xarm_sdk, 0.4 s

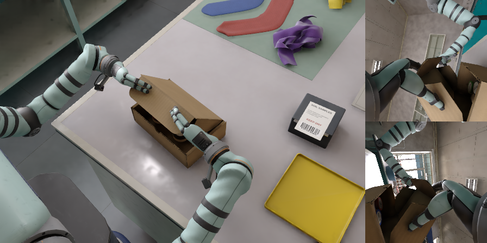R 492 -75 153, 45 77 -45, -32 61 72, 81, tips 13 -10 103, 18 90 104, 4 90 105. L 494 94 154, 43 -78 -45, 33 60 -72, 81, tips 13 11 103, 18 -89 104, 4 -90 105. Base. Camera 140 -480 924, 37 44 -82, 71 -70 -6
right.set_servo_cartesian([492.1, -75.2, 153.1, 121.8, 31.6, 167.8])
right.set_gripper_position(850)
right.move_thumb(12.7, -10.5, 103.3)
right.move_index(18.1, 89.7, 103.9)
right.move_middle(3.7, 89.7, 105.0)
left.set_servo_cartesian([493.8, 94.4, 153.8, -121.8, 31.5, -168.9])
left.set_gripper_position(850)
left.move_thumb(13.2, 10.8, 102.8)
left.move_index(18.0, -89.2, 104.2)
left.move_middle(3.8, -89.9, 105.2)
base.move(0.0, 0.0, 0.0)

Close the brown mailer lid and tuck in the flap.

right.set_servo_cartesian([514.1, -83.0, 171.3, 130.9, 17.4, 169.1])
right.move_thumb(13.7, -8.7, 104.1)
right.move_index(18.1, 88.3, 104.3)
right.move_middle(3.7, 89.5, 105.0)
left.set_servo_cartesian([494.3, 94.0, 153.5, -121.7, 31.3, -168.8])
left.move_thumb(13.9, 8.8, 104.1)
left.move_index(17.0, -89.2, 104.2)
left.move_middle(3.6, -90.0, 105.1)
base.move(0.2, -0.1, 0.0)
